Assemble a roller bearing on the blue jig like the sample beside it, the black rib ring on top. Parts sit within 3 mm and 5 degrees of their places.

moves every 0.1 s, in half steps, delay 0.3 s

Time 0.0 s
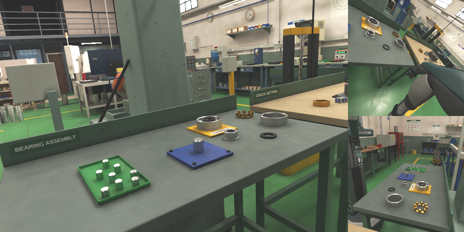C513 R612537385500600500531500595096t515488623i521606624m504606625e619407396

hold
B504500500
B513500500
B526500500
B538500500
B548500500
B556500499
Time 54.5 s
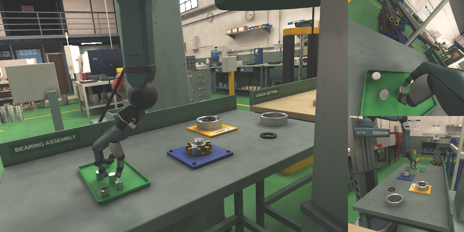C513 R452570400500600500402500520010t515529624i515564626m507543574e493430395

Rt500506498i501493497m500500499
Rt501512496i502487495m500500497
Rt501516495i502485494
R500500500m500500497
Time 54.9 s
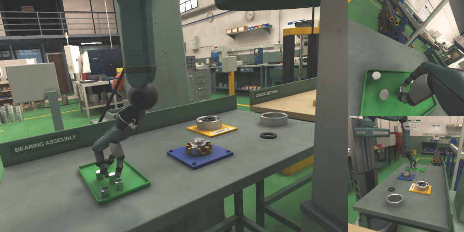C513 R452570400500600500402500520008t515529624i516561626m507543574e493430396

Rm500500497
Rm500500497
Rm500500497
R500496500
R500482500m500500497
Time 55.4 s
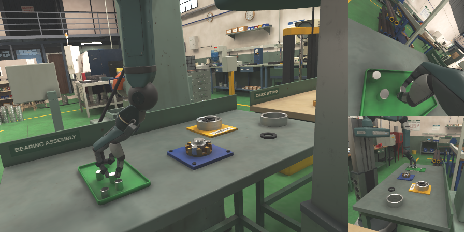C513 R452570400500600500402500520006t515531624i516560625m507544569e493430396

R502462501
R510436507500502500500m500500497
R524422514500504500500
R551440532500510500500
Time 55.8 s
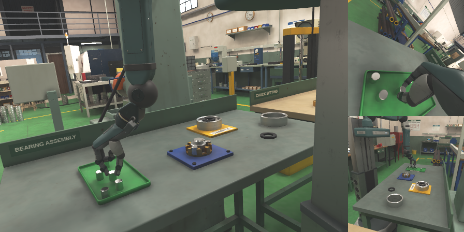C513 R452566400500600500402500520006t515531624i516560625m507544566e493426396

R578470550500516500500m500501498
R591490559500520500500
R593500560500522500500
R594500563501524498500
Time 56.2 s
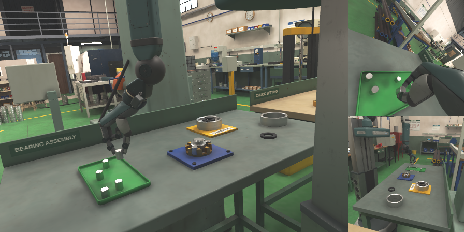C513 R462553407500600500404500527006t515531624i516560625m507544564e496413401

R594500563501524498500
R594500563501526498500
R594502563500528500500
R589506558500528500500
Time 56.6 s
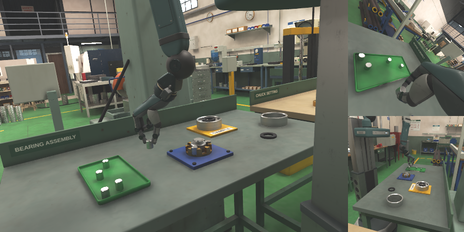C513 R483553420500600500410500544007t515531624i516560625m507545562e502413415

R580510551501524498500
R554516536501518498500
R530522520500510500500
R513520511
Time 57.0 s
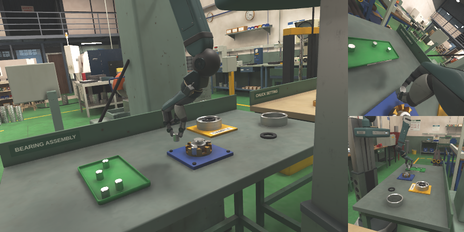C513 R501554432500600500421500561007t515531624i516560625m507545562e510416430

R506512505501502498500
R504506502
hold
hold
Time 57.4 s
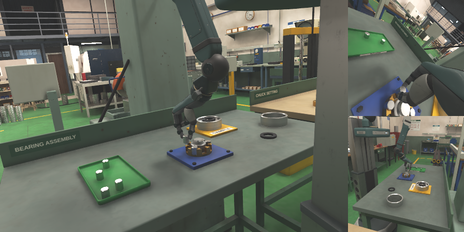C513 R505558434500600500424500565007t515531624i516560625m507545562e512420433

hold
R502504501
R504510502
R504510502
R506508501500502500500
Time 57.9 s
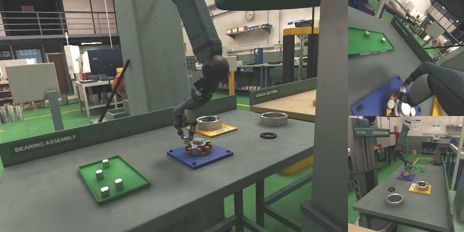C513 R506559434500600500424500565007t515531624i516560625m507545562e512421434

R504508502
R502508501
R500508500
R500508500
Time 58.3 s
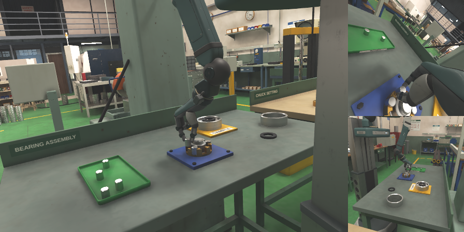C513 R507561435500600500424500566007t515531624i516560625m507545562e513423434

hold
hold
hold
hold
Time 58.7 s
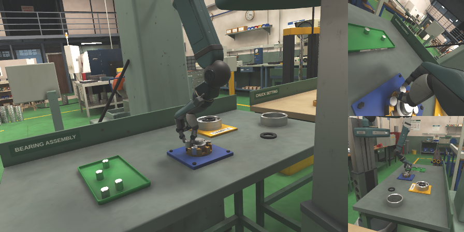C513 R507562435500600500424500566007t515531624i516560625m507545562e513424434

R504500491500498500500
R509500482
R515500479500498500500
R519500480
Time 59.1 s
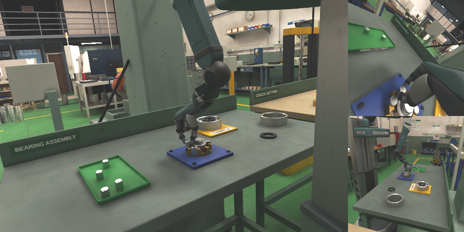C513 R507563434500600500424500565007t515531624i516560625m507545562e512425434

R522500482
R523500485500502500500
R515500492
hold
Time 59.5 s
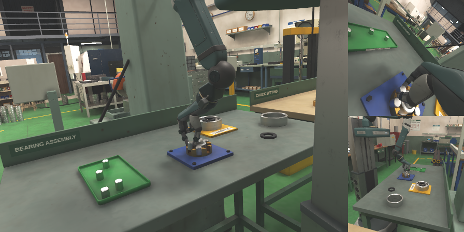C513 R509563431500600501424500564006t515532624i515561625m507545562e512426434

hold
hold
R500498500t501507498i501492498
Rt500501500i500500501
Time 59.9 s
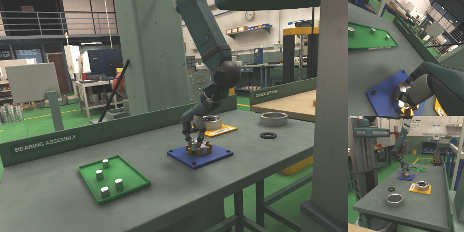C513 R512563429500600500424500565006t515532624i515561625m507545562e512428434

R499498502t500498500i500502500
Rt500496500i500503499
Rt500494500i500506499m500500502
Ri500506500m500499507
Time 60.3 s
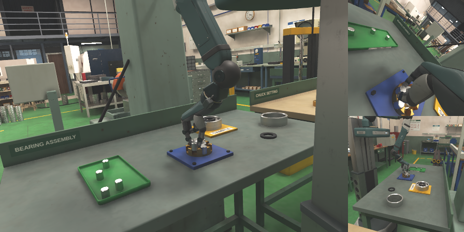C513 R512563429500600500424500565008t515530624i515563626m507545562e512427434

Rm499500507
R501498498m499500506
R496486496500498500500m500500505
R487472489500494500500m500499504
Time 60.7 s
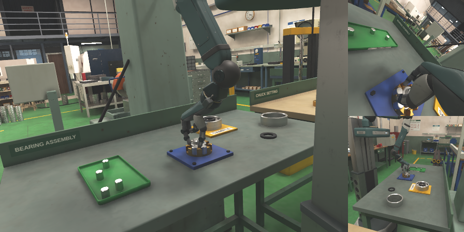C513 R512562430500600500424500565016t515525624i515569625m507544568e512427434

R466472474500486500500m500500502
R444478456500476500500m500500502
R428488444500472500500m500500501
R420496436498470499500
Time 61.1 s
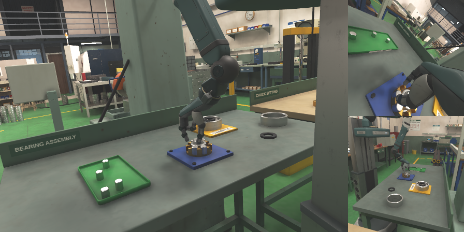C513 R508558427500600500421500561017t515524624i515569625m506543573e509422430

R417500434500470500500
R417500434500472500500
R417500434500474500500
R418498432499476502500
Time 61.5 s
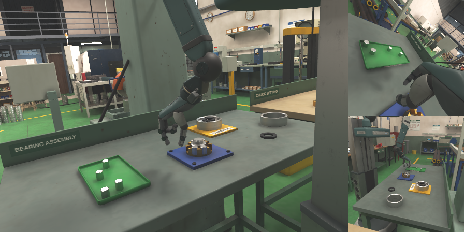C513 R491557414500600501409500542017t515524624i515569625m506543574e500418414

R420498433499478502500
R420502436500478500500
R430512443500482500500
R445522453500488500500
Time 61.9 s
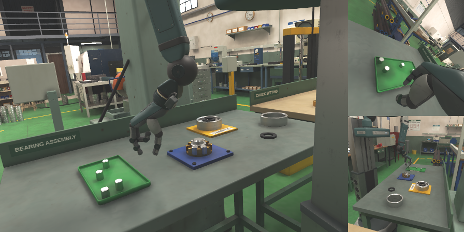C513 R473556400500600500403500524017t515524624i515569625m506543574e495416399

R466526470499492502500
R485524486
R496518494
R501512498500500500500
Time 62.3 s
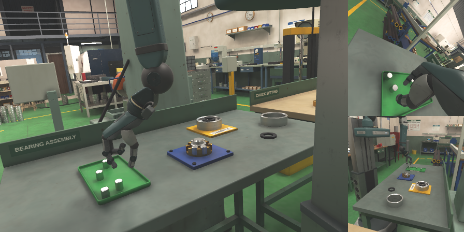C513 R461561390500600500401500513017t515524624i515569625m506543574e493420390

R500506500
hold
hold
hold
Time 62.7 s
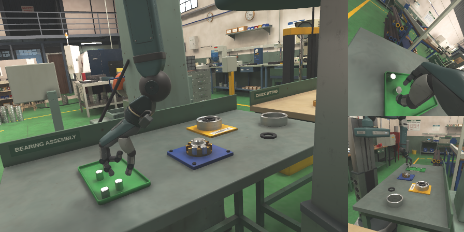C513 R461564390500600500401500513017t515524624i515569625m506543574e492423389

R497506501
R493512501
R493518501
R496522500
R497520501
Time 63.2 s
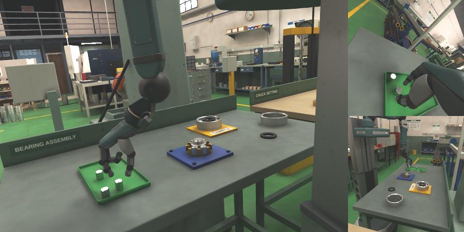C513 R460565390500600500401500513017t515524624i515569625m506543574e492423389

R498512499t500503500i500496500
R500508500
R500504500t500503501i500495500
Rt500503501i500495500
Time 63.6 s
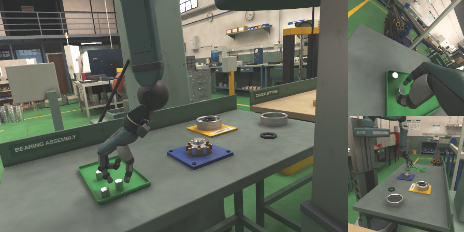C513 R459569390500600500401500513016t515525624i516569625m506543574e492428389

Rt500503500i500495500
Rt500505500i500495500
Rt499505500i500495500
Rt500504499i500496499
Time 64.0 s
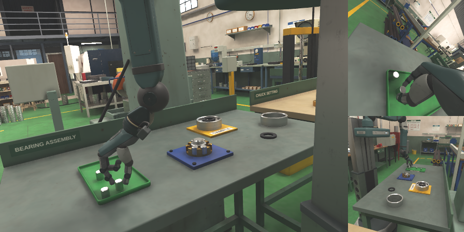C513 R459570390500600500401500513010t515528625i516563625m506543574e492429389

Rt501509497i502491497m500500498
Rt502515495i503485494m500500497
Rm500500497
Rt501517495i502484495m500500497
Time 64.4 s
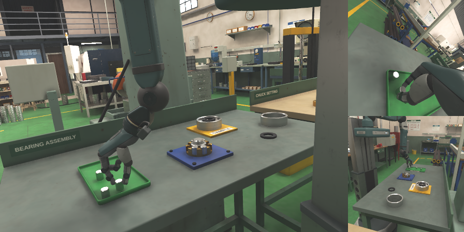C513 R459570390500600500401500513007t515530625i516561626m506543574e492429389

Ri502485495m500500497
R500498500t502516495m500500497
R500484500m500500497
R502464501
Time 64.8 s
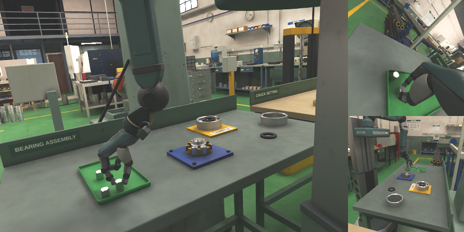C513 R459570390500600500401500513006t515531624i516560626m506544570e492429389

R508438506500502500500m500500497
R518422513500504500500
R543440535500510500500m500500497
R569468555500516500500
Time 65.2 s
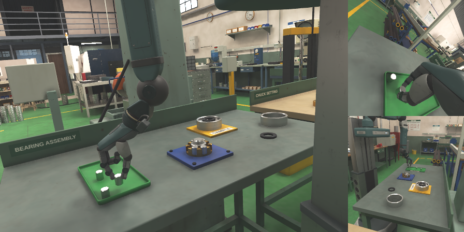C513 R460562390500600500401500513006t515531624i516560626m507544566e493421390

R580488564500520500500
R582498568500524500500i502484494m500501499
R584500569498526499500
R587500568501526498500
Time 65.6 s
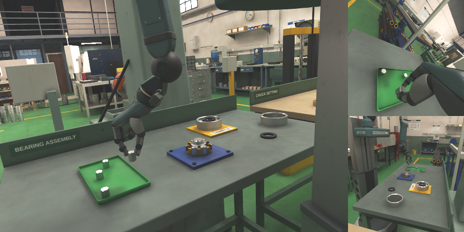C513 R472553400499600500403499524006t515531624i516560626m507544564e496412398

R586502570501528498500
R586502570501530498500
R586500570501532498500
R586500570500532500500
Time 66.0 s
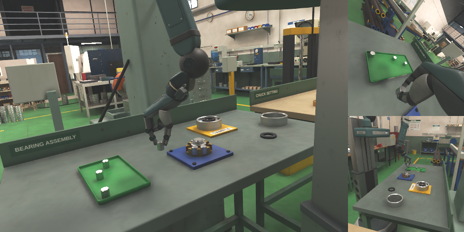C513 R491553415500600500410500543006t515531624i516560625m507545563e501414414

R586500570502534501500
R586500570501534498500
R580504564501532498500
R567510554500528500500
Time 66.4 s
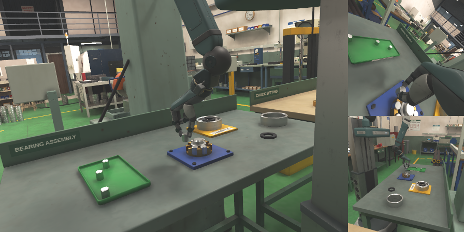C513 R507553427500600500421500562006t515531624i516560625m507545563e508416428

R546518537500520500500
R526522520501510498500
R511518510
R504512504
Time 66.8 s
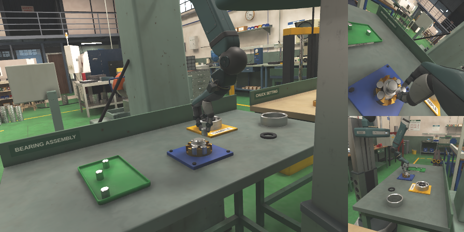C513 R523555440500600499438500579006t515531624i516560625m507545563e524420445

hold
hold
hold
R500506500
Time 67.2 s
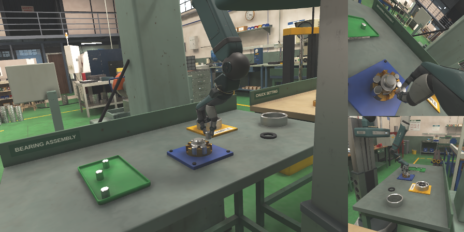C513 R524558442500600500439500580006t515531624i516560625m507545563e526423446

R499512497
R497510496
R496508496
R496508498500498500500
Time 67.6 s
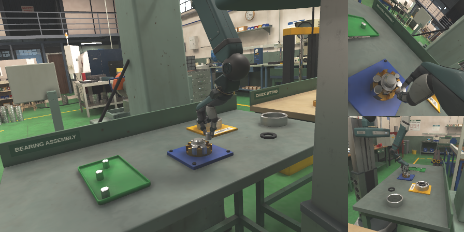C513 R524560442500600500439500579006t515531624i516560625m507545563e525424446

R498508499
R500508500
R502508501
hold
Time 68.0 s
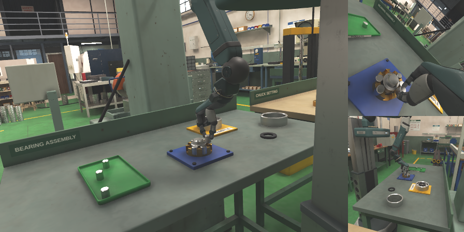C513 R523562441500600500439500579006t515531624i516560625m507545563e525426446

hold
R500500500
hold
Rt502512496i502489496
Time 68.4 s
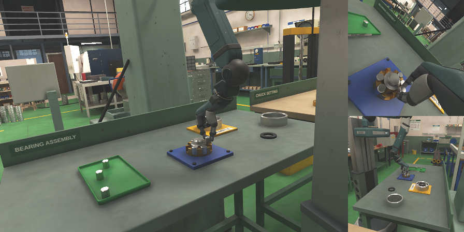C513 R524563441500600500439500579007t515531624i516560625m507545563e525427446

Rt501504499i501496499
R502498501t500499500i500501500
Rt500497500i500503500
R500498500t500495500i500505500
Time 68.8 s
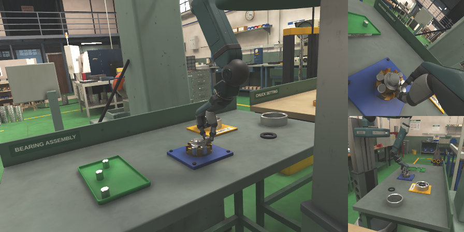C513 R524563441500600500439500579007t516530624i516560625m507545563e525428446

Rt500493500i500509500m500499505
Rt499497500i499506500m500499504
Rm500500506
R500498500t500501500m500500506
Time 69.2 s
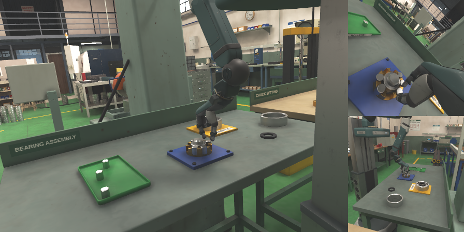C513 R524562441500600500439500579015t515525624i516566626m507544564e525427446

R495484497m500500506
R482472496500496500500m500499504
R451472491502486501500m500500502
R420480485500476500500
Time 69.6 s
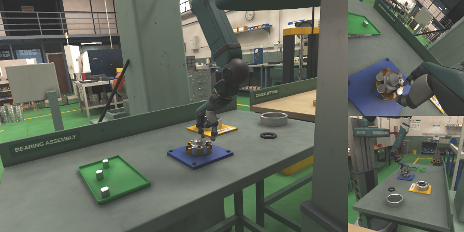C513 R523561441500600500439500579017t515524624i515569626m507544572e524426445

R401490479500472500500
R393496478500472500500
R392498475500474500500
R392498475499476502500
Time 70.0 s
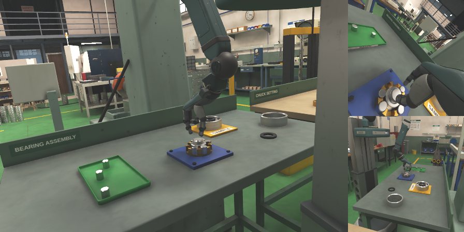C513 R508557438500600500427500568017t515524624i515569626m507543574e515419436

R390500474499478502500
R389500476499480502500
R391498477500482500500
R392498475500484500500
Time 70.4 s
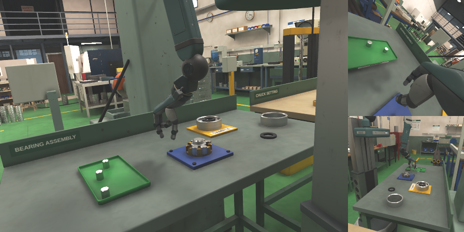C513 R484557433500600500416500554017t515524624i515569626m507543574e506416424

R392498475499484502500
R394500476499486502500
R403510478500488500500
R418518481500490500500
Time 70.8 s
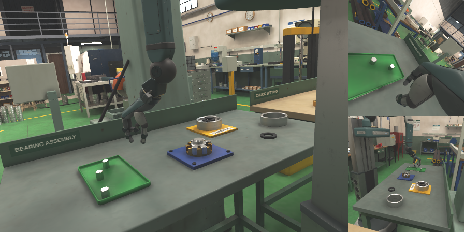C513 R460556429500600500409500542017t515524624i515569626m507543574e500417414

R446524487501494503500
R475528492
R493522496
R500514500500500500500
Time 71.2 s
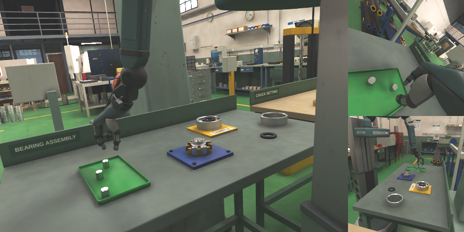C513 R443559425501600500406501535017t515524624i515569626m507543574e498422409

hold
hold
hold
R496512500
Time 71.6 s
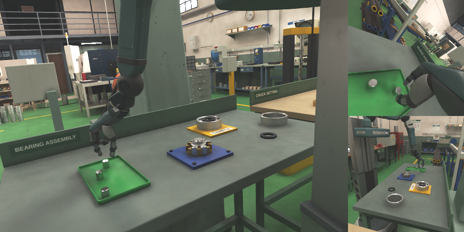C513 R442564424500600500406500535017t515524624i515569626m507543574e497428408

R490524502
R492526503
R497520501t500505500i500494500
R500512500
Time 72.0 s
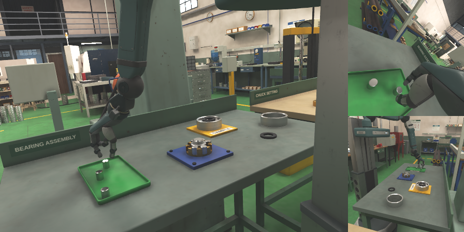C513 R441565424500600500406500535017t515524624i515569626m507543574e497429408

R500506500t500505500i500494500
Rt500504500i501494500
Rt500504500i501494500
R500500500t500501499i500498499
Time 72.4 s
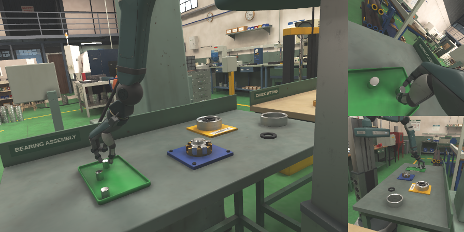C513 R440569425500600500406500535010t515529624i515564626m507543574e497434408

Rt501506498i501493497m500500499
Rt501512496i502488495m500500497
Rt501516495i502485495
Rm500500497
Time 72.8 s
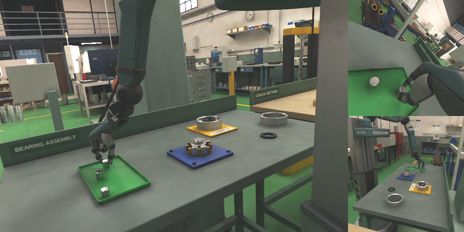C513 R440570425500600500406500535007t515530624i515561625m507544574e497434408

Rm500500497
Rm500500497
Rm500500497
R500498500
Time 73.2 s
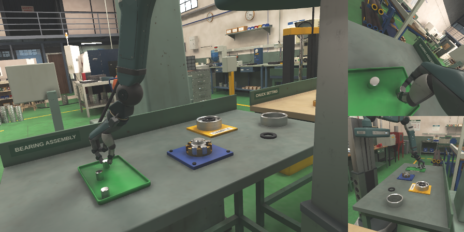C513 R440570425500600500406500535006t515531624i516560625m507544570e497434408

R500484500m500500497
R502466501
R506442501m500500497
R517426502
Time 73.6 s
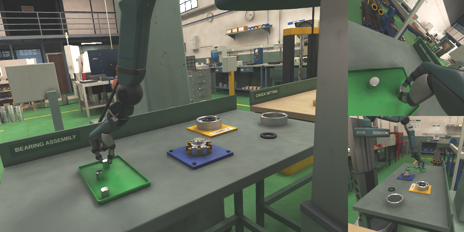C513 R440568425500600500406500535006t515531624i516560625m507544567e497433408

R548438506500504500500
R580462511500508500500t502515496m500501499
R596484514498510499500
R599496516498512499500
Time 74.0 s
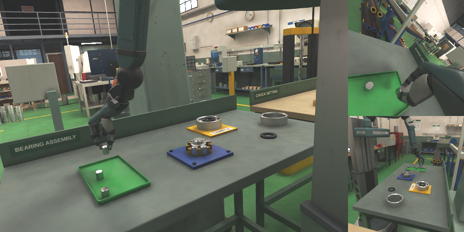C513 R443556425499600500406499535006t515531624i516560625m507544564e497422408

R601500517500514500500
R602502515500514500500
R602502515501514498500
R601500517499516497500
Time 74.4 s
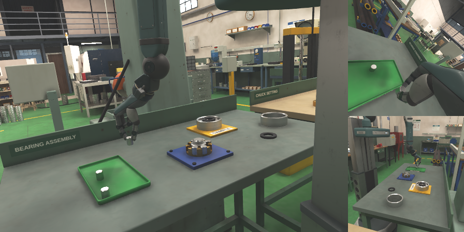C513 R466553428499600500411499545006t515531624i515560625m507545563e502413415

R601500517499518497500
R599502516500518500500
R589508513500518500500
R574514513500516500500
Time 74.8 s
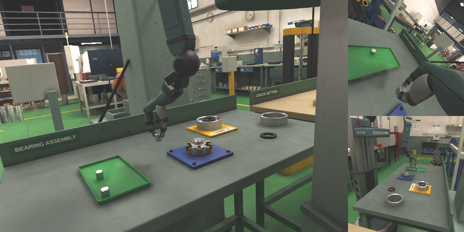C513 R489553431500600500417500555006t515531624i515560625m507545563e507413424

R549518509501510498500
R527520504501504498500
R512518504
R504512502
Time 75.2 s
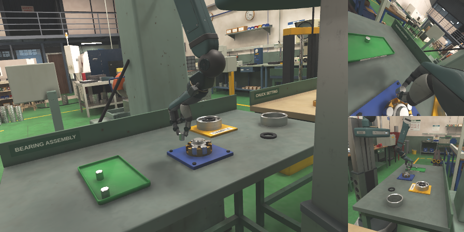C513 R504556434500600500423500564006t515531624i515560625m507545563e512418432

R501504503
hold
hold
R500500500
